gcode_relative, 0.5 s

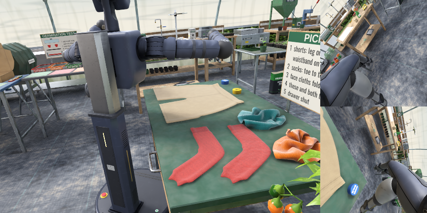R 635 -408 1015, 30 -35 -89, 74 67 -1, 96, tips 15 -12 123, 21 106 124, 4 106 125, -13 107 122, -28 104 102. L 518 324 1121, 0 0 -100, -100 0 0, 96, tips 15 12 123, 21 -106 124, 4 -106 125, -12 -107 122, -28 -104 102. Base. Camera -891 -662 1317, 84 39 -38, 39 -92 -9

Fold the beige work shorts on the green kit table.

T1 G91 G1 X-18.3 Y16.9 Z-2.6 A16.8 B13.2 C-12.4 S96.0
